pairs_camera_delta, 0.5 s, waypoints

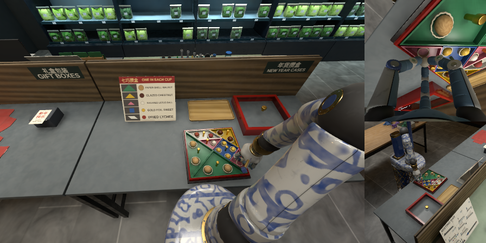R 295 185 739, -3 48 88, -41 -81 42, 15, tips 0 -16 145, 13 7 145, -14 7 145. Base. Camera 749, 0 -65 -76

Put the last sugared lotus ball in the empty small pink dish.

position x=-1 y=+11 z=+8 rotation rx=-0.6 ry=-0.4 rz=-0.3 grip=-15 thumb thumb_x=+0 thumb_y=+5 thumb_z=-2 index index_x=-4 index_y=-4 index_z=-2 middle middle_x=+4 middle_y=-3 middle_z=-2 | base forward=+0 left=+0 turn_left=+0.0
